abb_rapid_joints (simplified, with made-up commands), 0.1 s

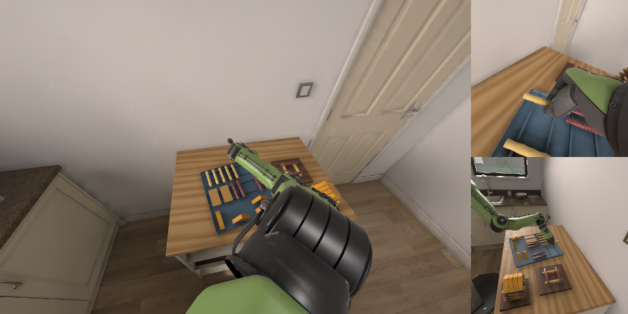R joints 8 42 75 -86 121, 423 -598 89, 29 -18 -94, -53 -85 1, 3, tips 15 35 125, 16 61 126, 7 44 66, -10 42 59. Torso joints 885. Base. Head -52 46. Camera 100 -64 761, 43 -55 -72, -79 -61 0
MoveAbsJ [8.2,42.2,75.3,-86.4,121.1], v10, fine, tool0;
g_MoveTo 2.6;
Set_thumb [15.1,34.5,124.7];
Set_index [15.6,60.5,125.6];
Set_middle [6.6,43.6,66.4];
Set_ring [-9.8,41.5,58.8];
Set_torso [884.7];
Set_base [0.0,0.0,0.0];
Set_head [-52.1,46.1];

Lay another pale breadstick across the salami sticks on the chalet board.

MoveAbsJ [8.3,41.9,74.3,-85.4,121.1], v200, fine, tool0;
g_MoveTo 0.2;
Set_thumb [15.1,41.4,123.1];
Set_index [16.5,53.9,123.9];
Set_middle [6.5,43.6,66.2];
Set_ring [-9.8,41.5,58.7];
Set_torso [912.6];
